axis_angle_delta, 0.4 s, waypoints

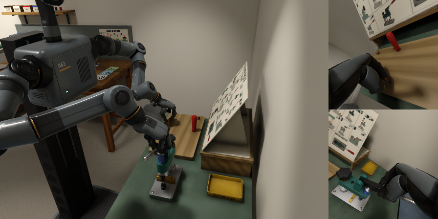R 579 -168 247, -5 12 -99, 99 14 -3, 8, tips 17 33 124, 24 58 126, 6 57 124, -14 43 57. L 427 281 63, 1 0 -100, -71 -70 0, 8, tips 17 -33 123, 24 -56 125, 6 -59 124, -14 -43 56. Base. Camera 865 -737 742, -36 80 -48, 92 39 -4

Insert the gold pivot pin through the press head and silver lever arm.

right position: 0.0 0.2 -0.1; rotation: -0.38 0.64 0.67 0.2; gripper: 0.0; thumb: 0.5 2.4 -0.8; index: -0.1 -1.6 -0.6; middle: 0.0 -0.8 -0.4; ring: 0.0 0.0 0.0
left position: -0.1 0.0 0.8; gripper: 0.0; thumb: 0.3 -2.0 -0.8; index: -0.1 1.0 -0.4; middle: 0.0 1.0 -0.5; ring: 0.0 0.0 0.1
base: 0.0 0.0 0.0
